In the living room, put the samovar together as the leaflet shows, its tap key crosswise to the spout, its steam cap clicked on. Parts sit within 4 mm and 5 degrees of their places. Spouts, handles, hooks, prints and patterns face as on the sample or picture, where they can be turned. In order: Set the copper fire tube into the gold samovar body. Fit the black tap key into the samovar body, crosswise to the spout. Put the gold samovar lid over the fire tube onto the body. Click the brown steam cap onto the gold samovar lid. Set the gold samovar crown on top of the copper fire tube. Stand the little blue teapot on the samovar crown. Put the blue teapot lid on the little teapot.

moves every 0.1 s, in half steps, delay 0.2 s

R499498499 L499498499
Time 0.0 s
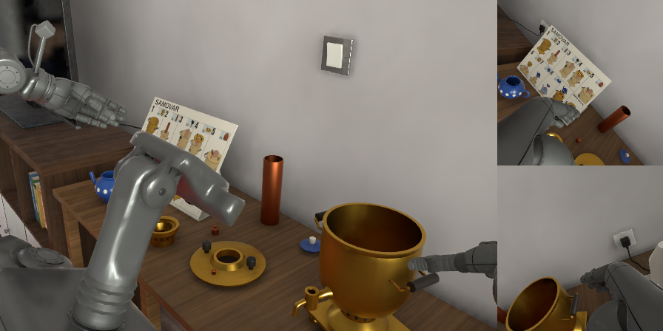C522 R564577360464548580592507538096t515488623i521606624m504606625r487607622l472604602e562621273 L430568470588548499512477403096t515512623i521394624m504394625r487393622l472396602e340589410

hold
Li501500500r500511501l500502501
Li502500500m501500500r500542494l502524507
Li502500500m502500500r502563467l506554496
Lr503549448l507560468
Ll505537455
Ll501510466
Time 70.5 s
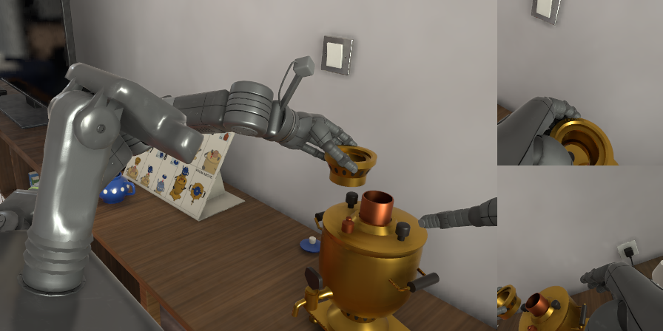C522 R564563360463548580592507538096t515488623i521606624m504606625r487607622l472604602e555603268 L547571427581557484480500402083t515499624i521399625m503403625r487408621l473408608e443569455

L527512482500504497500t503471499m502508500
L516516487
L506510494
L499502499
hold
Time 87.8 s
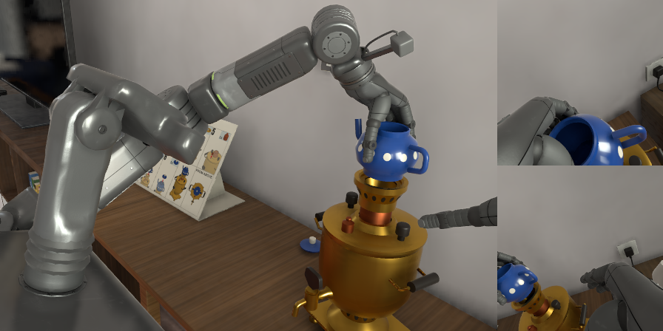C522 R564563360463548580592507538096t515488623i521606624m504606625r487607622l472604602e556604268 L560565421514597481422499437096t516514622i521402625m504401626r488406622l473407608e466557429

hold
L493496501
hold
L493496501
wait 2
Lt496483502i499523502m501511500
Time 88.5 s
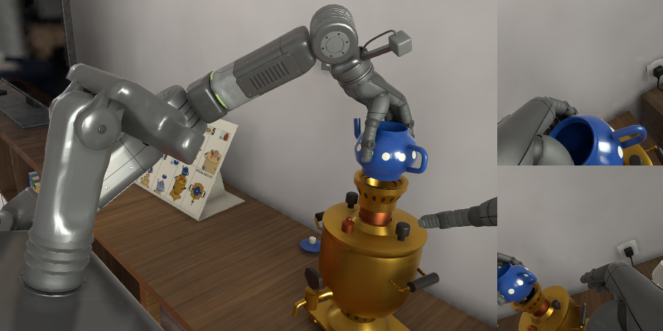C522 R564563360463548580592507538096t515488623i521606624m504606625r487607622l472604602e556604268 L559565422515597481422499437096t516514622i521402625m504401626r488406622l473407608e465557429

L497502500
L497508500497500500500
L497512500
L497512500
L496512501
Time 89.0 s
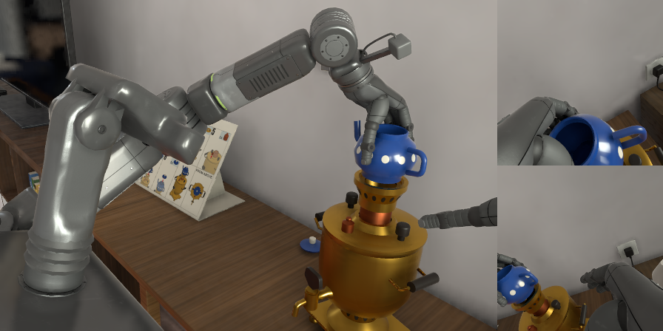C522 R564563360463548580592507538096t515488623i521606624m504606625r487607622l472604602e556604268 L559566421514597480422498437096t515514622i521402625m504401626r488406622l473407608e465558430

L494510500
hold
hold
L497498500
hold
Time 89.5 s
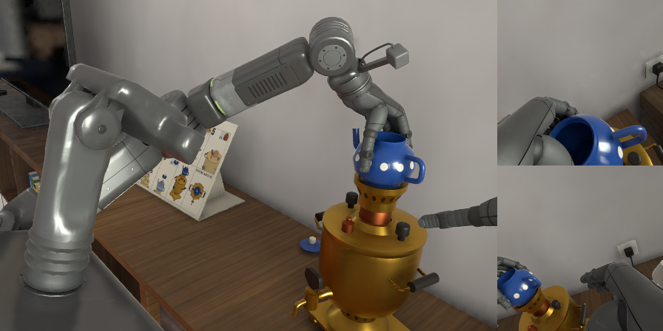C522 R564563360463548580592507538096t515488623i521606624m504606625r487607622l472604602e556604268 L559569421515597480422499437096t515514622i521402625m504401626r488406622l473407608e465560433

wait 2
Lt498491501i499511501m501506500r500503500
Lt499500500i500501500m500501500r500500501
Lt500501500i500499500m500499500r500499500l500499500
Lt500501500i500499500m500499500r500499500l500498499
Lt500501500i500498500m500498500r500498500l500497499
L496494501t500501499i500498500m500497500r500497500l500497499
L493478504t500503498i500492498m500491498r500489499l499490495
L490460507t500507495i499488494m500486494r500483495l499484491
